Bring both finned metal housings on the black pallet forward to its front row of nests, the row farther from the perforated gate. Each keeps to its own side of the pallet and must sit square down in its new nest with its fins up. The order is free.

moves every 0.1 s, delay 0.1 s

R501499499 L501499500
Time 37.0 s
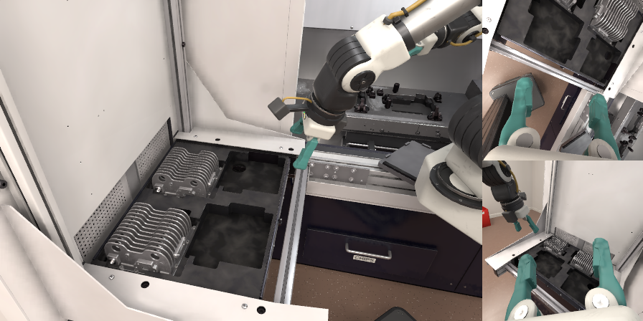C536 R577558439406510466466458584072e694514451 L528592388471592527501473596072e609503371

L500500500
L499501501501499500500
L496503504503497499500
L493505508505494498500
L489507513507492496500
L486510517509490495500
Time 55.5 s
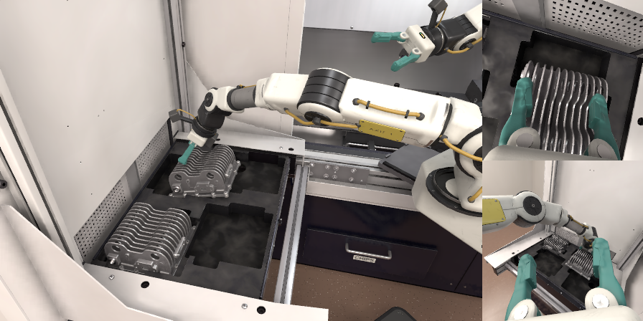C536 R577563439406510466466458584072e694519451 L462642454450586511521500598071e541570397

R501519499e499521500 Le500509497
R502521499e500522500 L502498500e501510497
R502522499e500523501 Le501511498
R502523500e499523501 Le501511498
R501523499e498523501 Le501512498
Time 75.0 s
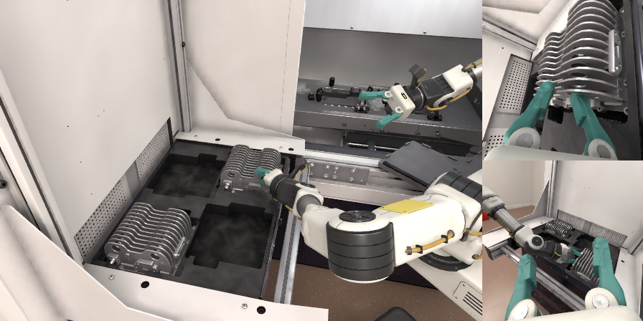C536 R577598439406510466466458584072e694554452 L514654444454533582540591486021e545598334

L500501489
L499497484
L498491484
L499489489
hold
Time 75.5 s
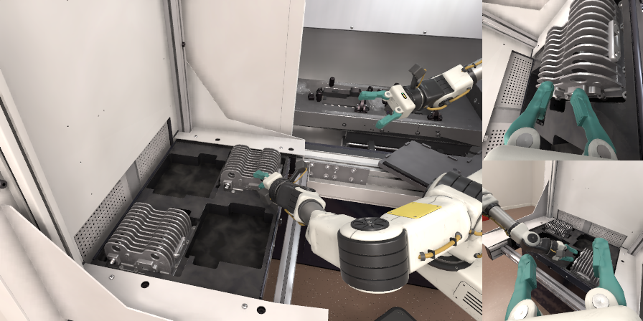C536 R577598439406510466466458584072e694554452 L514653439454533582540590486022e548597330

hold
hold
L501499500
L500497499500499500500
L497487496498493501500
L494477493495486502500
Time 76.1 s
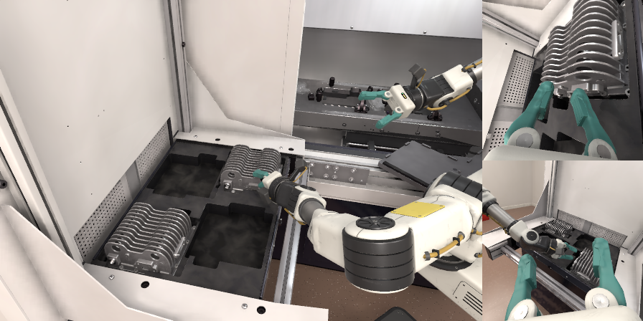C536 R577598439406510466466458584072e694554452 L513652438454534582541590486022e550595329

L490472491493481503500
L486474490492480503500
L482477489492480503500
L478480488492480503500
L475483487492480504500
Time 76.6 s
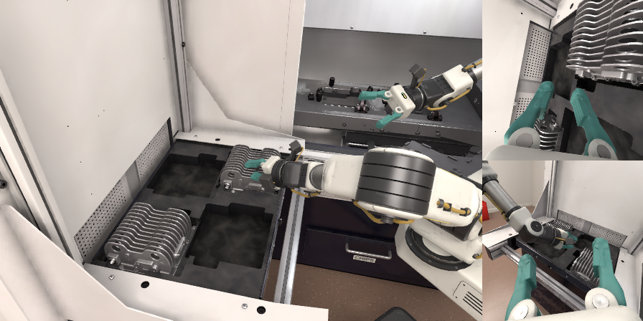C536 R577598439406510466466458584072e694554452 L506640433430540560541590488022e553573340

L472486487492479504500
L470489486493479503500
L469491486493479503500
L468494486492480503500
L468497486492480503500
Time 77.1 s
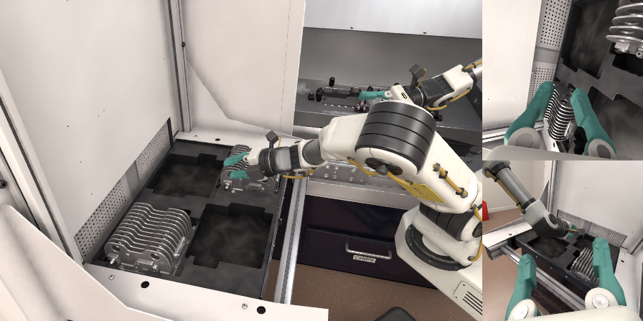C536 R577598439406510467466458584072e694554452 L491635427413541528540591490022e556563353

L467499486492480503500
L468501487492480503500
L469503488492480503500e481521522
L470505488492480504500
L472507488492480504500
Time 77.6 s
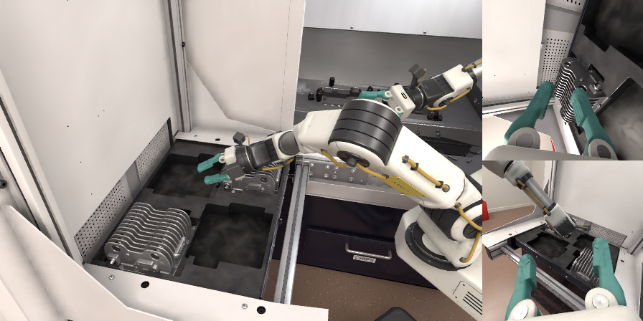C536 R577598439406510467466458584072e694554452 L477635421408539497539592491022e549568364

L474509489493479503500
L477510491493480503500
L480512492492480503500
L483513493492480504500
L487513494493482503500
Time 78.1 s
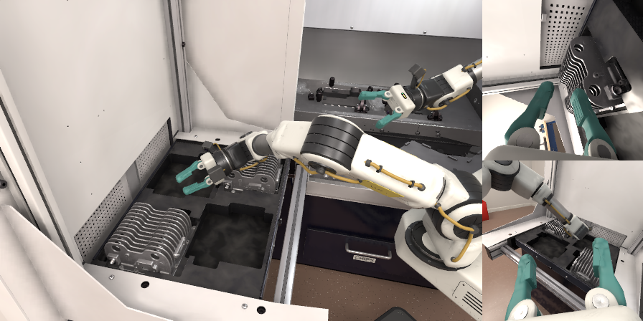C536 R577598439406510467466458584072e694554452 L463640416413532462538592492022e541582377

L494509496495488502500
hold
hold
hold
hold
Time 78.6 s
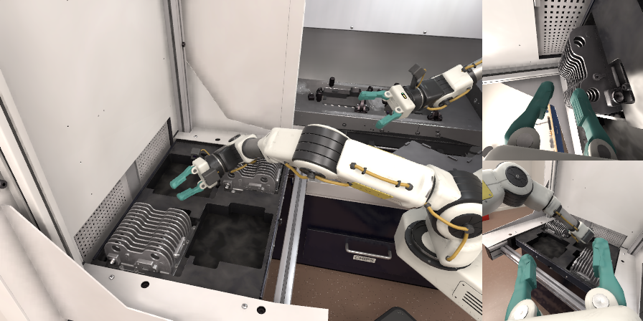C536 R577598439406510467466458584072e694554452 L460644415421527445537593492022e539592385

L500515498
L500528495500501501500
L499528492
L499516490
L499506490
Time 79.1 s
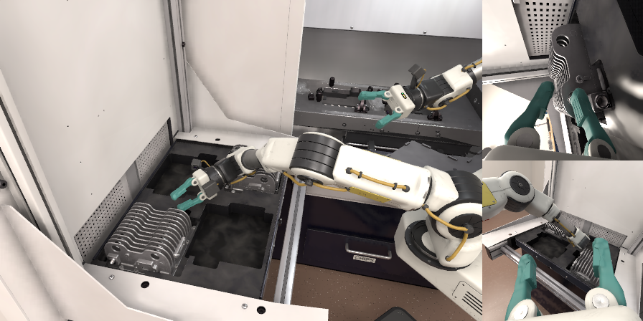C536 R577599439406510466466458584072e694554452 L459653413420526446536593492022e538596386

L499501490
L499499492
L500499493
L500499495
hold
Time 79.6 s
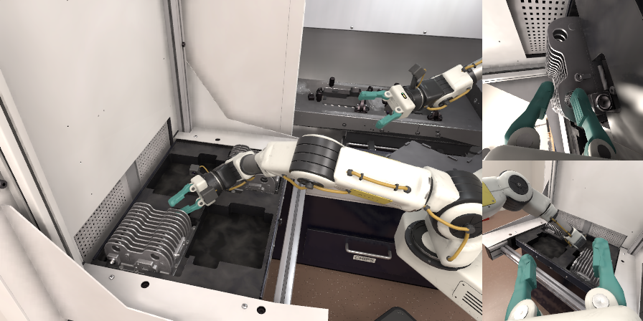C536 R577598439406510466466458584072e694554452 L458654409420526446536593492022e537596383

hold
L501499497500500500489
hold
hold
hold
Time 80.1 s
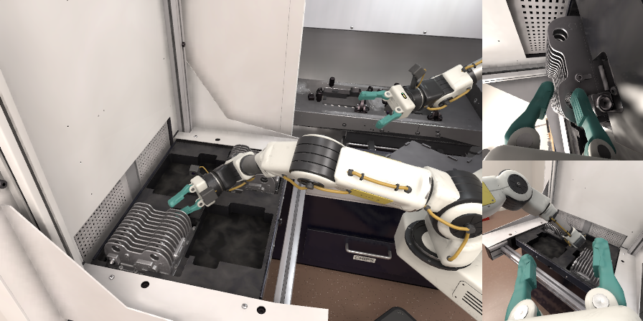C536 R577598439406510466466458584072e694554452 L458654409420526446536593492022e537596383

hold
hold
L501498500500500500494
L501498500500500500494
L501499499500500500495
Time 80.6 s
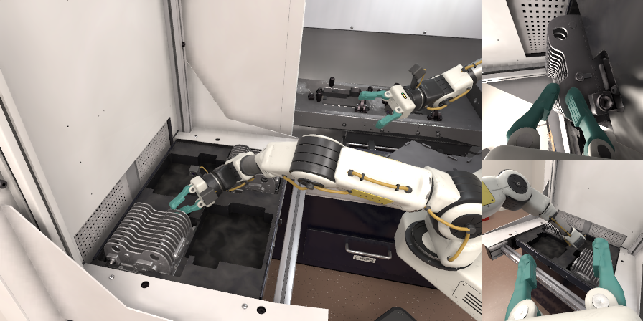C536 R577598439406510466466458584072e694554452 L458654408420526446536593492009e537596383

L501499499500500500495
L501499499500500500495
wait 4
L500499499
hold
hold
hold
L499496499498500496500
L497494500496501493500
L496490500495501490500
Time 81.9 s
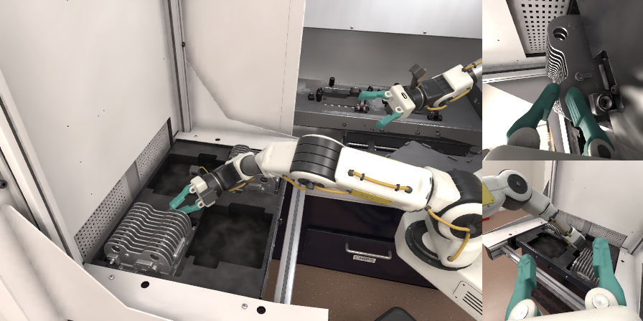C536 R577598439406510466466458584072e694554452 L458654408420527446537593491009e537596383

L496487500495502489500
L496485500495502488500
L495485501495502487500
L495486502495502488500
L498486502495503489500
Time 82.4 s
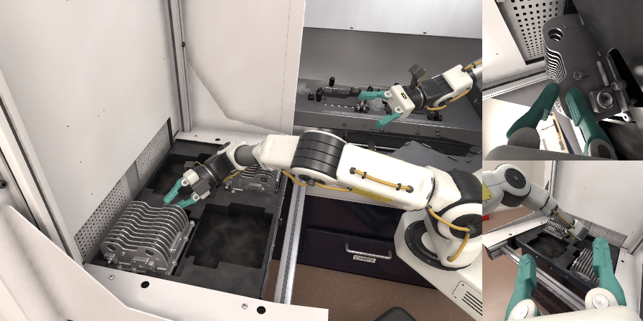C536 R577598439406510466466458584072e694554452 L455650409425537446553583483009e538593382

L501488501496503490500
L505490500497503492500
L510492499497503494500
L514494497497503496500
L514496497e501494492
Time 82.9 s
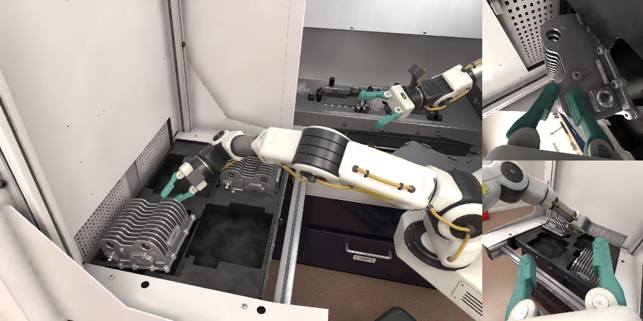C536 R577599439406510466466458584072e694554452 L455646409428545448563574476009e539589381

L514497497498500498500
L513497497498500498500
L512497498
L509497498
hold
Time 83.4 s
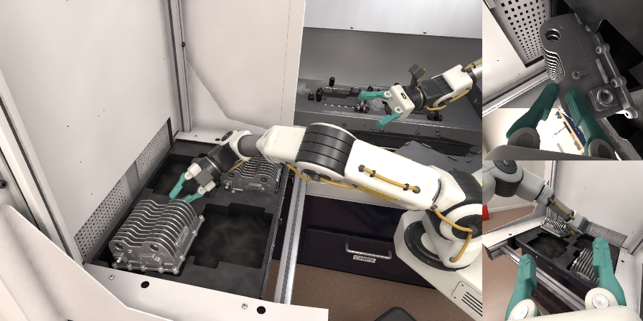C536 R577599439406510466466458584072e694554452 L460646408428546448565571473009e540586377

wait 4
L504496500
hold
hold
hold
L504497500500500501500
L506499500500500502500
L507500500500500503500
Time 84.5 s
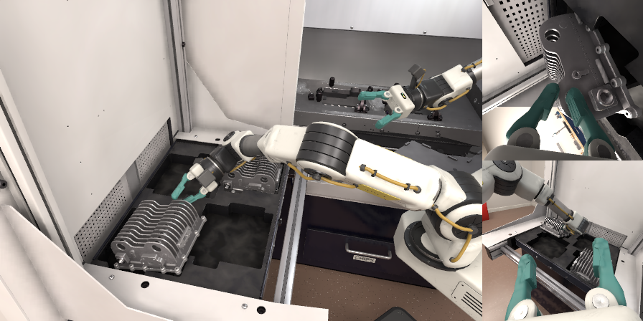C536 R577599439406510466466458584072e694554452 L462646407428545448564572473009e540585377

L507500500500500503500
L506500499501500503500
L506501499501500503513
hold
L503499499500500501500
